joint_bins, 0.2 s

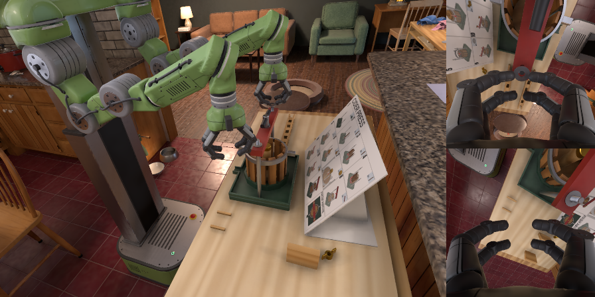R joints 0 15 86 14 115 154 85, 577 -200 273, 0 0 -100, 87 50 0, 34, tips 18 -25 131, 18 25 131, -18 24 130, -18 -25 130. L joints -8 34 65 13 57 -146 78, 629 126 272, 0 3 -100, -98 -20 -1, 19, tips 18 19 131, 18 -16 132, -18 -13 131, -18 12 130. Torso joints 718. Base. Camera 782 -687 668, -34 74 -58, 93 34 -11

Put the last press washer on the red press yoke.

128 128 128 128 128 128 128 69 128 128 128 128 128 128 128 128 128 128 128 128 128 128 127 129 127 129 127 8 128 128 128 128 128 128 128 128 128 128 128 128 128 128 128 128
